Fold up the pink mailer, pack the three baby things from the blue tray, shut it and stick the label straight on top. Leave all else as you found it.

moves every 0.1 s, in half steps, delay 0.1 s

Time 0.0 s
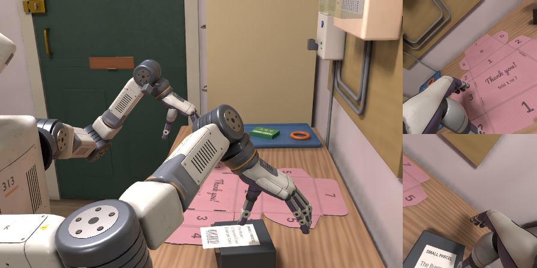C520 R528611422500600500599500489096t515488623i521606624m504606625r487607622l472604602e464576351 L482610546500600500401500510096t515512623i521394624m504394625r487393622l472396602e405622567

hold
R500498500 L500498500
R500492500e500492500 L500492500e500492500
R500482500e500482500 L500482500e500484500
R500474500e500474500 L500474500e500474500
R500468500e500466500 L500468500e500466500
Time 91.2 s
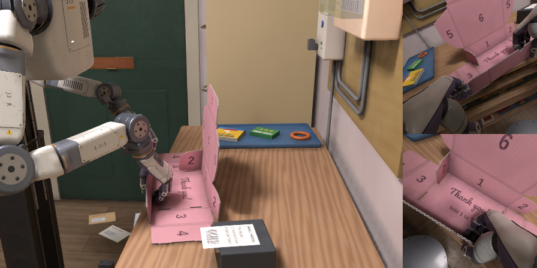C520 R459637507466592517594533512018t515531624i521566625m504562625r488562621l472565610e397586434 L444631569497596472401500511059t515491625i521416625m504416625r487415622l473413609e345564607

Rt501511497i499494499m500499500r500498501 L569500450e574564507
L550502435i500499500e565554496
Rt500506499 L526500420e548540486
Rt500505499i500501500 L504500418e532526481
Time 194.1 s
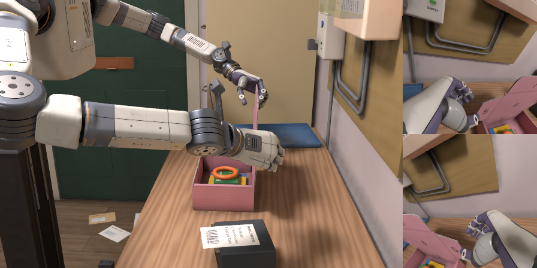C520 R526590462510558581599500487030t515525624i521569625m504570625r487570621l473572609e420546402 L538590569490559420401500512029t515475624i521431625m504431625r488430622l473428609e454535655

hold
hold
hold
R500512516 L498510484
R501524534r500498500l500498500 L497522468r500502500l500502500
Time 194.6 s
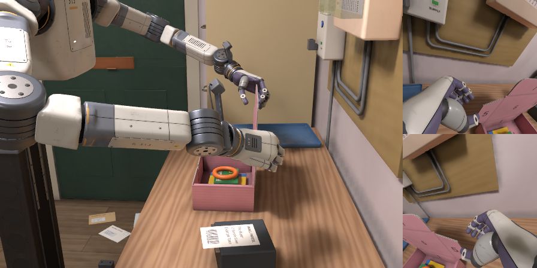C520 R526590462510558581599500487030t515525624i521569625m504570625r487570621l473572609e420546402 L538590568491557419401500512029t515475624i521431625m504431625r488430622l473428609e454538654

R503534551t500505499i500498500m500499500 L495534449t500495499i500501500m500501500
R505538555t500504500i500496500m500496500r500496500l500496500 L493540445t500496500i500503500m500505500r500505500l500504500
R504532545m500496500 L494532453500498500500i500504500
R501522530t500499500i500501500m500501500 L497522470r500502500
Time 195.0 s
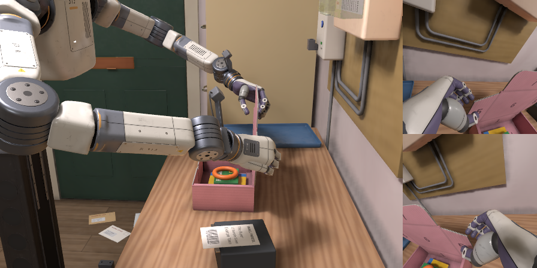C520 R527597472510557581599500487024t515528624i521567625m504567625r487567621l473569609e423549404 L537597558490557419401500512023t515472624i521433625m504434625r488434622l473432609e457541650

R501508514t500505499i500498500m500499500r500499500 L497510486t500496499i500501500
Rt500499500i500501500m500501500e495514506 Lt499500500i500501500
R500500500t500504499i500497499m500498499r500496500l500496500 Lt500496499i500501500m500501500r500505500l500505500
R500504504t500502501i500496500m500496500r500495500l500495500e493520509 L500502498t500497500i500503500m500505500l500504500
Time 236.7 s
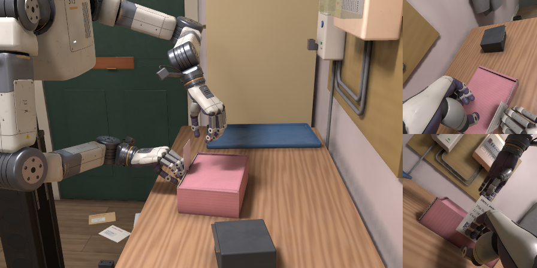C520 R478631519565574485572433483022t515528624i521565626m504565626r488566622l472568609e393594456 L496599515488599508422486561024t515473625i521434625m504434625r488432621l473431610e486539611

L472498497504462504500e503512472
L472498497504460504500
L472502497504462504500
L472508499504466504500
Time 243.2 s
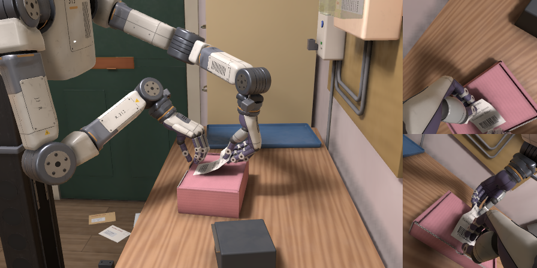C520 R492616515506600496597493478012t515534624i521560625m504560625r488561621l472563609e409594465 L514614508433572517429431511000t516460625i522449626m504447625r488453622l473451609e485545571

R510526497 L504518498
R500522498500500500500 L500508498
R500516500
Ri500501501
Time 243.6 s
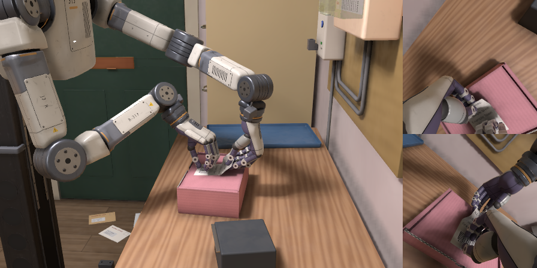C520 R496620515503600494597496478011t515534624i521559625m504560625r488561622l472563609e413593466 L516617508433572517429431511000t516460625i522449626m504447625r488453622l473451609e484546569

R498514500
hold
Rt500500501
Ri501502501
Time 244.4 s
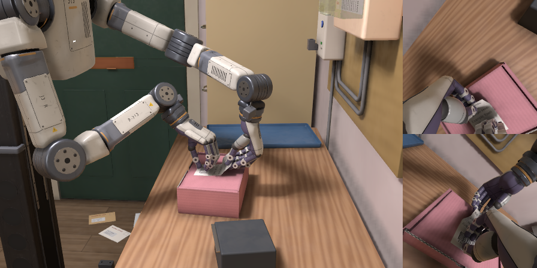C520 R496620515503600495597496478011t515534624i521560625m504560625r488561622l472563609e413593466 L515617508433572517429431511000t515460625i522449626m504447625r488453622l473451609e484546569

R502514498t501491500i500509500m500506500r500505500l500506500 Lt504471486i497517492m501508496
R504514498t501490501i500511501 L502502500t506463478i497523488m501511494
R504512498t501488501i500513501m500505500r500505500l500505500
R504512498t501488501i500513501m500504500r500504500 Lt505464479i495524488m500512494
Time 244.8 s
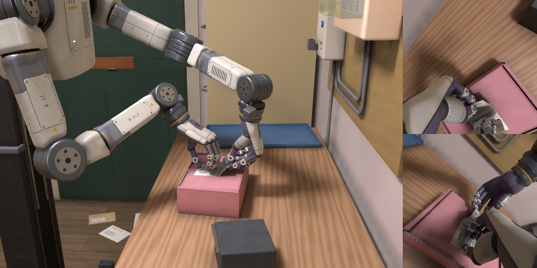C520 R497621515503600495597496478018t514531623i521563624m504565625r488565622l472568609e414593466 L515618508433572517429431511000t516458624i523449626m504447625r488453622l473451609e484546569

R504514496t502485501i500516501m500505500r500505500l500505500
R504514496t502486501i500515502r500504500
R506514497t501488500i500518501m500507500r500505500l500506500 Lm503513493
R506514497t501490500i500518502m500507501r500504500
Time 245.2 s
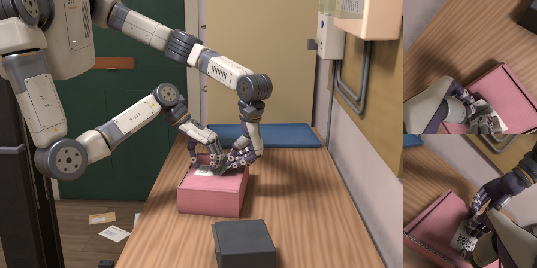C520 R498621515503600495597496478032t515522624i521568624m504569625r488570622l472572609e414593466 L515618508433572517429431511000t515457624i521449626m501447625r488453622l473451609e484546569

R508514497t500499500i501510502m500502501r500499500l500499500 Lt505472486i498518491m504511494
Rt500513499i501500501m500497500r500498500 Lt501490497i499506498m502503499
Rt501528495i500493499m500494499 Lt500501500i500499500m499499500r500499500l500499500
Rt502538489i500487497m500492498 Lt500503500i500497500m498497500r500496500l500496500
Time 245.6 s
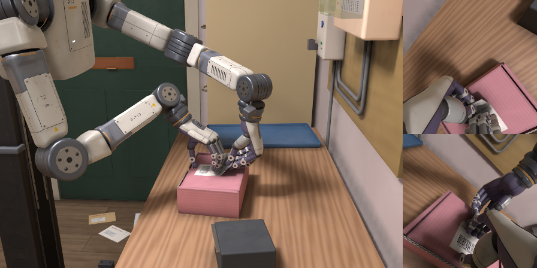C520 R499621515503600495597496478040t516515624i521569624m504571625r488572622l472574609e415593466 L515617508433572517428431511000t515458624i521448626m503447625r488453622l473451609e484546569

Rt502532490r500495500l500495500 Lt500504499i500494500m498495499r500494500l500495500
Rt500495502i500509503m500505502r499500500l501500500 Lt500510499i500484500m500490500r500487500l499485500
Rt499482505i500515504m500508503r500501500 Lt500509498i500482499m501492500r499490500
Rt499480505i501519505m500511504l500503500 Lt500507499i500480498m503496500r500494500
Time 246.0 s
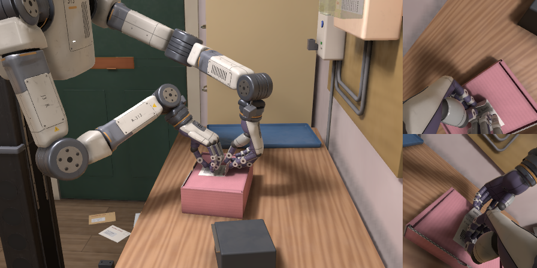C520 R499622515502600495597497478004t516542619i521557621m504563622r487570622l472571609e415593466 L516617508433572517428431511006t515466624i520448626m500441625r487446622l473444609e484546569

Rt499485503i501516503m499508502 Lt500507501i500485498r500495500l500496500
Rt499489501i501514502m499508501 Lt500507502i500496500
Rt499491501i501513502m499508501 Lt499507502i500506501m501501500
Rt500492501i501512502 Lt498508503i500509502m501501501
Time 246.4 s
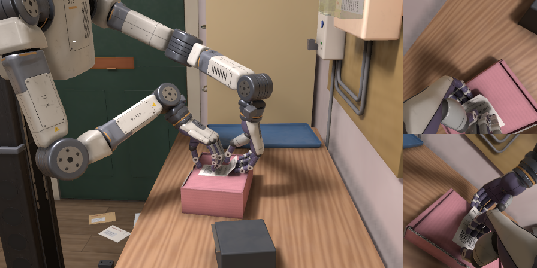C520 R498621515503600495597496478031t515524624i521569625m504570626r488572622l472574609e415593466 L516617508433572517428431511020t517468623i521429623m503436625r487437622l472434609e484546569

Li500506501m501501501
Rt500494501 Lt497508502m501500500
Rt500497501i500506501m500502500r500496500l500496500
R503514494t501507499i500498500m500498499r500493500l500493500 Lt496509501
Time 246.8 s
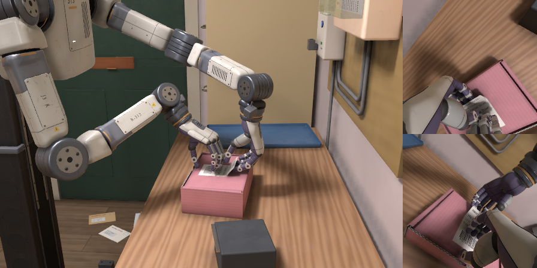C520 R498621515503600495597496478035t515521624i521570625m504572626r488572622l472574609e415593466 L516617508433572517428431511016t517468624i521436625m504437626r487437622l472434609e484546568

R499514494t501508499i500497500m500497499
R496514496i500497499r500497500 L498502500
R494514495 L496498500
Lt496508502
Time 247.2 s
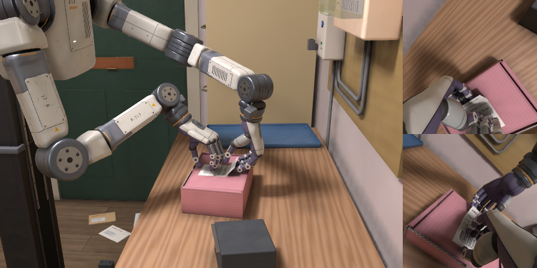C520 R498621515504600495597495478028t515526624i521569625m504568625r488565622l472568609e414593466 L516617508433572517429431511017t516470624i521436625m504437625r487437622l472434609e484546569

R494512495 Lm500499501
L498498500t496508501
hold
hold
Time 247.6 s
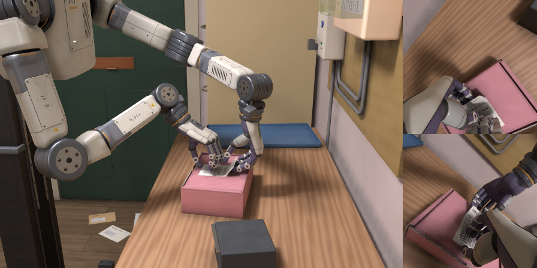C520 R498621515504600494597495478026t516529623i521571625m504567625r488565622l472567609e414593466 L515617508433572517428431511018t515470625i521436625m504437625r487437622l472434609e484546569

hold
hold
L502498500t497509501
R496514496 L504498498
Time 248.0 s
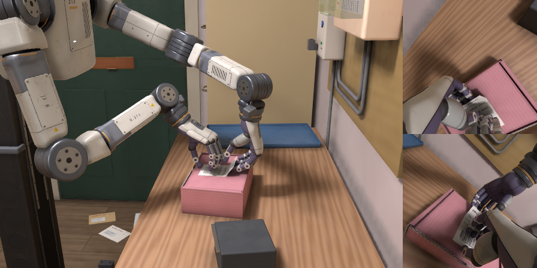C520 R498621515504600494597495478026t516529623i521571625m504567625r488565622l472567609e414593466 L515617508433572517428431511018t515470624i521436625m504436626r487437622l472434609e484546569

L508498497
L510498497t497508501
L512500497
L513500495t498504500
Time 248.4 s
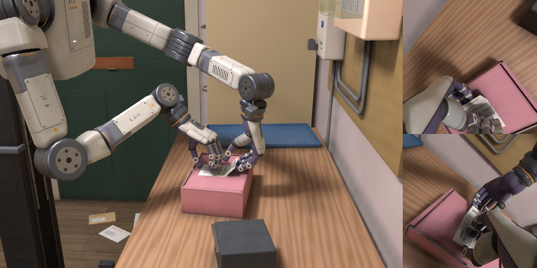C520 R498621515504600494597495478026t516529623i521571625m504568625r488565622l472567609e414593466 L516617508433572517429431511021t514473625i521436625m504436626r487437622l472434609e484546567

R496516496 L513500495t499502500
Ri500496500 L512500497t501498500
L510500497t502494499
Lt503493499
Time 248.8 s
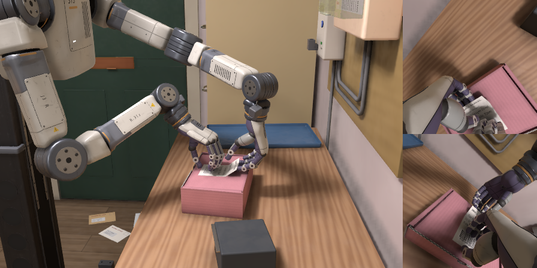C520 R498621515504600495597495478026t516528623i521571625m504569625r488565622l472567609e414593466 L519617507433572517429431511025t512477625i521436625m504436626r487437622l472434609e484545565

hold
hold
hold
hold
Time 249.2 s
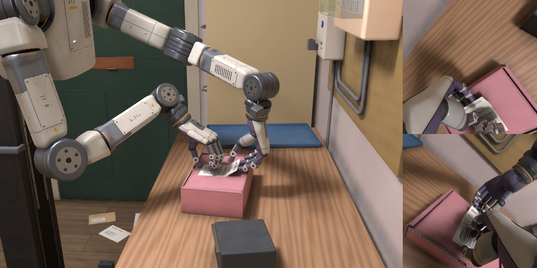C520 R498621515504600495597495478026t516528624i521570625m504569625r488565622l472567609e414593466 L519616507433572517429431511018t515470624i521436625m504436626r487437622l472434609e484544564

L504502498
hold
hold
L502502500
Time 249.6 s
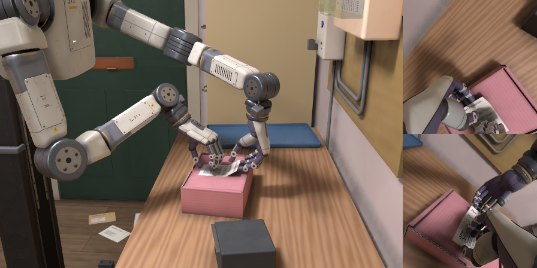C520 R498621515504600495597495478026t516528624i521570625m504569625r488565622l472567609e414593466 L520617507433572517429431511018t515470624i521436625m504436626r487437622l472434609e484544563

hold
hold
L504500498500500498500
L506500499498500496500
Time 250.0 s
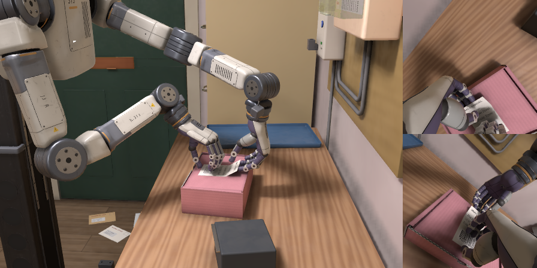C520 R498621515504600495597495478026t516528624i521570625m504569625r488565622l472567609e414593466 L520617507433572517429431511018t515470624i521436625m504436626r487437622l472434609e484544563

L510500497499500494500
L512502497499500492500
L513502495497500490500
L514500497497500490500
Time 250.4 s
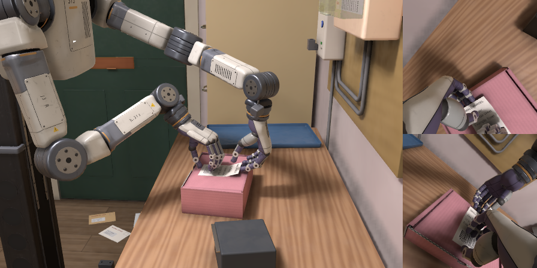C520 R498621515504600495597495478026t516528624i521570625m504569625r488565622l472567609e414593466 L521617506436575517426434512018t515470624i521436625m504436626r487437622l472434609e484544564

L512500497497500492500
L510500497499500494500
L508502499498500496500
hold
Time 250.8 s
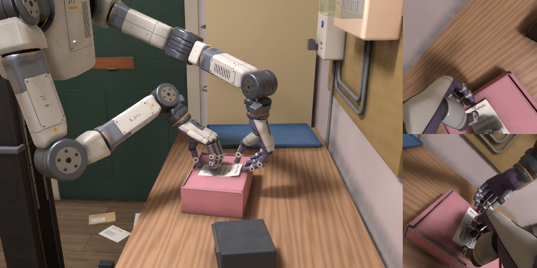C520 R498621515504600495597495478026t516528624i521570625m504569625r488565622l472567609e414593466 L524617506441579515422439513018t515470624i521436625m504436626r487437622l472434609e484544566

hold
hold
L500500500t500497500i500504500m500504499r500503500l500503500
L500496502498504504500t500493498i500504499m500503499r500505500l500505500
L500492504495506506500t500496500i500504500m500504500r500504500
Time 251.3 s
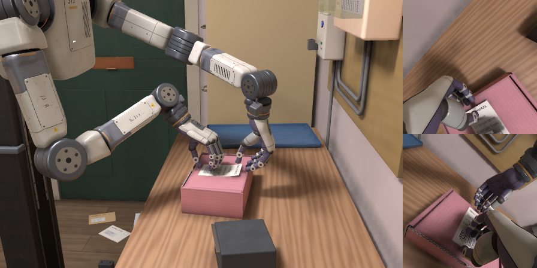C520 R498621515504600495597495478027t516528624i521570625m504569625r488565622l472567609e414593466 L524617506442580515421440513016t515469624i521437625m504437626r487437622l472435609e485544567

R496518498 L495490506495506506500t501492498i500505499m500502499e509492515
R496520498 L483494508497504506500t502481492i500511496m500506497
L471500511498502504500t500499500i500501500m500501500
L461504510t500495499i500503499m500502500
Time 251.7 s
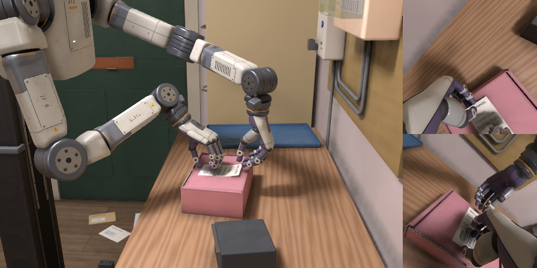C520 R498621515504600495597495478027t516528624i521570625m504569625r488565622l472567609e414593466 L522615507439578515424438518000t516457621i521445624m504442624r487441622l472439609e486544570

L461506510t499509503i500497501m500497501
L471510507t500498500i500502500m500501500
L482514504t500507502i500497501m500499501
L492520501t500505502
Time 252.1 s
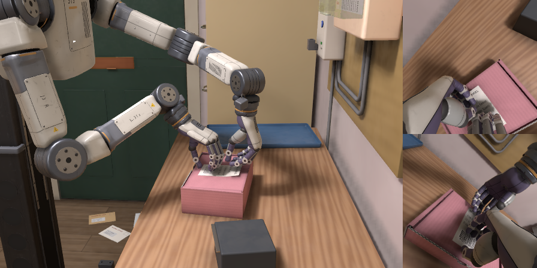C520 R498621515504600495597495478027t516528624i521570625m504569625r488565622l472567609e414593466 L515616509439578515424437519002t515460623i521444624m504442624r487441622l472439609e486546578

L496522502t499507503
L498522500t499508502
R496522496 L500520500t499507501
L504516498t500507501
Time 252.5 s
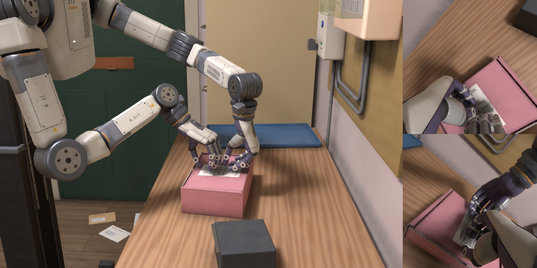C520 R498621515504600495597495478025t516528623i521570625m504565624r488565622l472567609e414593466 L514619509439578515424437518004t515462624i521442625m504443625r487441622l472439609e485548578

L510514497500502500500m499496501
L516510496500502498500t500505501m499494502
L523508494500500498500m499491504
L529508495t500499500i500498501m499489505
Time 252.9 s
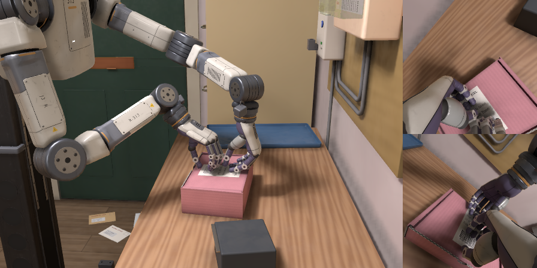C520 R498621515505600495597494478026t516529623i521570625m504567625r488565622l472567609e414593466 L515620509439578515424438519005t515467625i521444625m504448622r487442622l472439609e485548576

L529508495500500498500t500497500i500497501m499488505
L529508495498500498500t500496499m499487505
L529508495498500498500m500486505
L524508496i501496502m500485505
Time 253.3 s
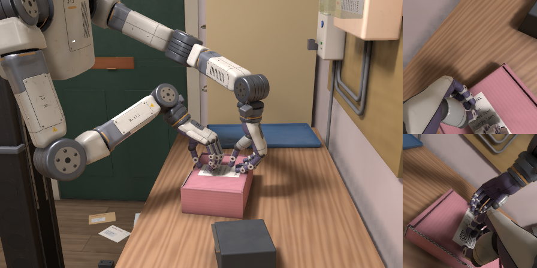C520 R498621515504600495597495478026t516528623i521570625m504569625r488565622l472567609e414593466 L519620508441579515423439519006t515467625i521444625m504448623r487441622l472439609e485547572

L518508498i501496502m500484505
Li501495502m499484505
L506510499m499486504
Li500495501
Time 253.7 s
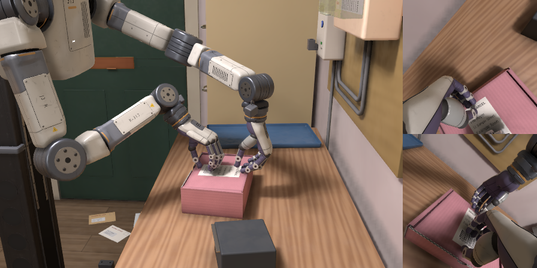C520 R498621515504600495597495478026t516528623i521570625m504569625r488565622l472567609e414593466 L523619507442580514422440519006t515465624i521443626m504443625r487441622l472439609e484546570

hold
Lm499486504
R498518496
R498514496
R498506496 L506512501i501495501m500485505
R500498496 L506514501
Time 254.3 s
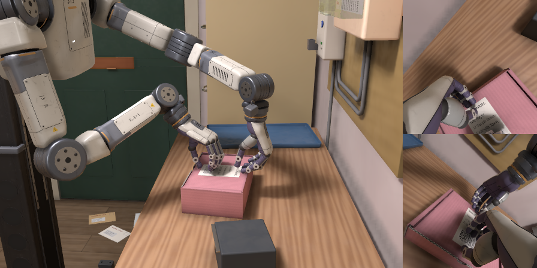C520 R498621515504600495597495478026t516529623i521570625m504569625r488565622l472567609e414593466 L523619507442580514422440519006t515464624i521443625m504443625r487441622l472439609e484546570

R507490495 L504514500
R515486491500502500500t500503500i500495500m500498500r500499500l500498500 L502516500i500494501
R525488488502502498500t500504499i500496499m500497500r500497500l500497500 Lm499483505
R534494483502500496500t499501501i500497500m500496500r500496500l500496500
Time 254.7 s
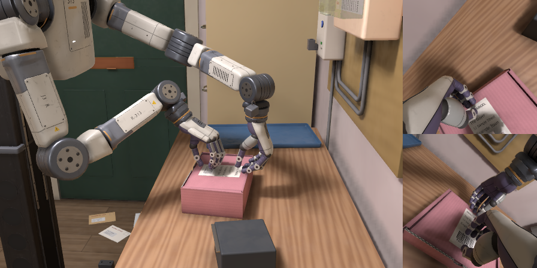C520 R499619514503600494597496477023t516530623i521566625m504568625r488565622l472567609e415593466 L523619507442580514422440519006t515464624i521443625m504444624r487441622l472439609e484546569

R538500480502500496500t499501501i500497500m500496500r500495500l500496500e524490478 Li500494502
R540502478502502496500i500498501m500496500r500497500e533486465 Lm500482506
R536504481t500503500i500497500m500496500r500498500l501498500e531486469 Li500493502
R525510486502500498500t500504500i500496500m500496500e518492482 Lm500481506
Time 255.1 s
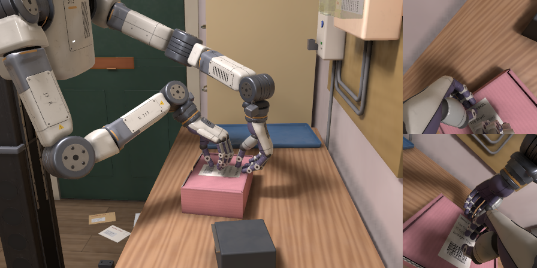C520 R506618510506600496597493476016t515532624i521562625m504562625r488559622l472562609e420591463 L523619507442580514422440519006t515464624i521443625m504444624r487441622l472439609e484546569

R517514494t500504500i500496500m500496500r500499500l500498500
R511518495t501508498i500496499m500498500l500499500 Li501493502
R506518499t502518494i499491497m500496499 Lm500480506
R502516498t500503499i500498500m500499500 Li501492502
